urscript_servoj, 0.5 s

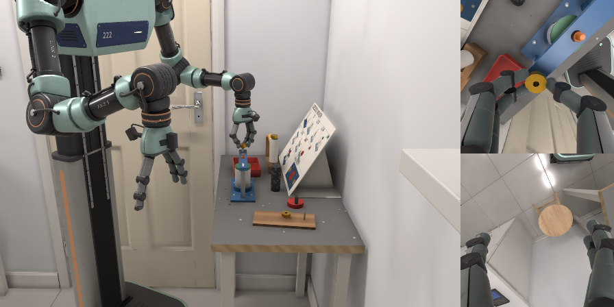R joints 18 20 97 21 -114 -87, 493 -347 293, 0 0 -100, 0 100 0, 126, tips 0 -75 146, 12 74 147, -12 74 147. L joints -13 29 106 28 -91 74, 353 364 166, 0 0 -100, -41 -91 0, 21, tips 0 19 145, 12 -19 147, -12 -18 146. Torso joints 932. Base. Camera 1002 -1008 672, -43 84 -34, 89 46 0
servoj([0.3132, 0.3549, 1.6863, 0.3715, -1.9922, -1.5268]) # right
rq_move(0) # right
set_thumb([0.000, -0.075, 0.146]) # right
set_index([0.012, 0.074, 0.147]) # right
set_middle([-0.012, 0.074, 0.147]) # right
servoj([-0.2298, 0.5035, 1.8531, 0.4867, -1.5867, 1.2885]) # left
rq_move(213) # left
set_thumb([0.000, 0.019, 0.145]) # left
set_index([0.012, -0.019, 0.147]) # left
set_middle([-0.012, -0.018, 0.146]) # left
set_torso([0.932])
set_base([0.000, 0.000, 0.0000])

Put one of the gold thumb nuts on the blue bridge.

servoj([-0.2298, 0.4879, 1.8256, 0.4709, -1.5634, 1.2725]) # left
rq_move(244) # left
set_thumb([0.000, 0.011, 0.143]) # left
set_index([0.012, -0.011, 0.144]) # left
set_middle([-0.012, -0.012, 0.145]) # left
set_base([0.000, 0.000, 0.0001])
